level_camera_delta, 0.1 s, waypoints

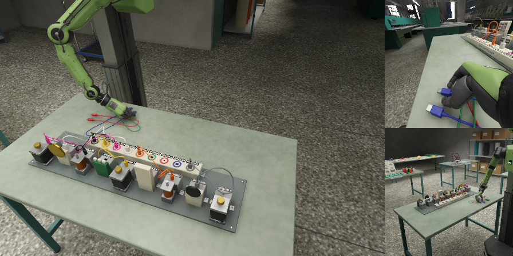R -340 780 1023, 41 80 43, 72 0 -69, 16, tips 15 25 124, 15 68 125, 6 44 75, -10 40 66. Base. Camera 796, -1 66 75, 100 1 0

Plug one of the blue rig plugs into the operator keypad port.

R501504500498500502499t500500500i500500500m500500500r500500500 B500500500
